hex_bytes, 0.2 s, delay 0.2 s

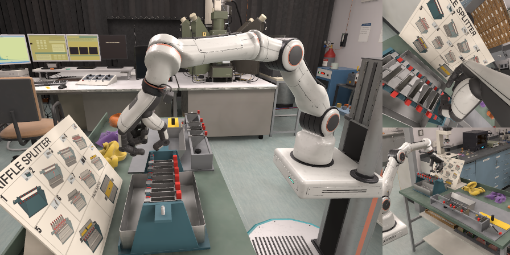R -122 328 675, 27 92 27, -95 30 -7, 13, tips 25 42 155, 25 91 156, 9 62 105, -14 57 94, -30 55 84. Base. Camera 509, 0 35 94, 100 -1 0

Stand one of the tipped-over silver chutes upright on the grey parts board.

7F6803801800800800E8280080080080080080080080080080080080080080080083E687806
